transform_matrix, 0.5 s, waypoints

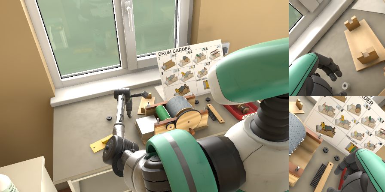R 474 -239 1019, -1 -1 -100, 100 -5 0, 17, tips 15 25 124, 15 69 125, 6 43 74, -10 40 66, -22 39 60. L 679 163 889, 0 2 -100, -97 26 1, 30, tips 15 -25 125, 23 -69 125, 6 -69 125, -10 -40 66, -22 -39 60. Base. Camera -215 331 1655, 77 -22 -59, -31 -95 -5
right matrix: 0.046 0.999 -0.005 0.474 0.999 -0.046 -0.010 -0.239 -0.011 -0.005 -1.000 1.019; gripper: 0.017; thumb: 0.015 0.025 0.124; index: 0.015 0.069 0.125; middle: 0.006 0.043 0.074; ring: -0.010 0.040 0.066; little: -0.022 0.039 0.060
left matrix: -0.261 -0.965 -0.004 0.679 -0.965 0.261 0.017 0.163 -0.015 0.008 -1.000 0.889; gripper: 0.030; thumb: 0.015 -0.025 0.125; index: 0.023 -0.069 0.125; middle: 0.006 -0.069 0.125; ring: -0.010 -0.040 0.066; little: -0.022 -0.039 0.060
base: 0.000 0.000 0.000

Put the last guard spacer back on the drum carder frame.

right matrix: 0.042 0.999 -0.006 0.473 0.999 -0.042 -0.009 -0.239 -0.009 -0.006 -1.000 1.019; thumb: 0.016 0.025 0.124; middle: 0.006 0.043 0.075; little: -0.021 0.039 0.060
left matrix: -0.261 -0.965 -0.003 0.678 -0.965 0.261 0.017 0.159 -0.015 0.007 -1.000 0.867; gripper: 0.031; thumb: 0.015 -0.024 0.125; index: 0.023 -0.070 0.125; middle: 0.006 -0.068 0.125; little: -0.022 -0.039 0.059
